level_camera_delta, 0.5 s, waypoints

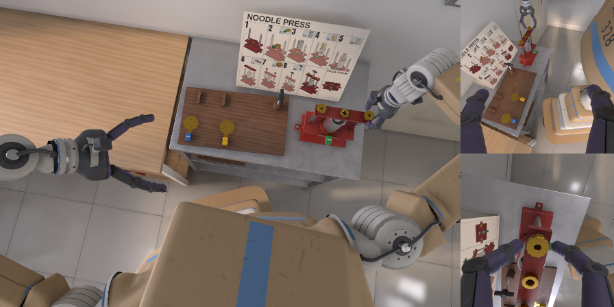R 437 902 302, 0 100 0, -3 0 -100, 37, tips 0 -27 146, 0 27 147. L -158 591 118, 75 64 17, 21 1 -98, 126, tips 0 75 146, 0 -74 147. Base. Camera 1921, 0 98 19, 100 0 0

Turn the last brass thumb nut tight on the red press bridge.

R500500500500361500490t500506500i500495500 L500500500500500500500 B500500500
